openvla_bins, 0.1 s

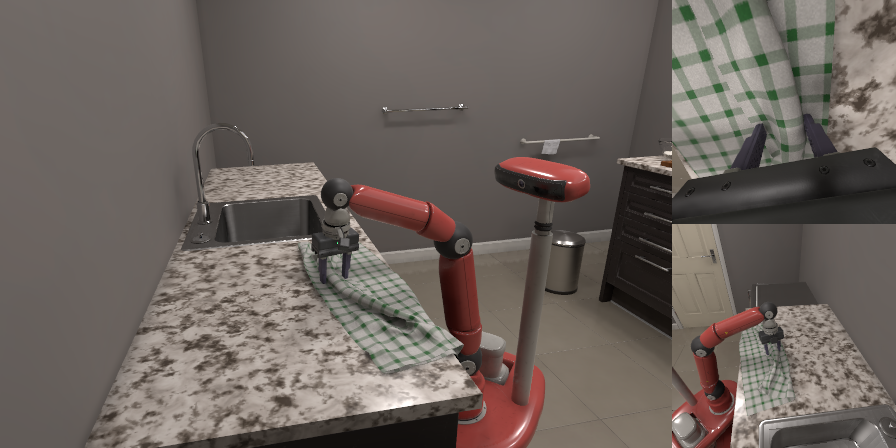R -5 133 1104, -3 91 41, -90 15 -41, 52. Camera 1415, -3 -94 -33

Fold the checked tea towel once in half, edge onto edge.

133 127 130 128 130 129 109
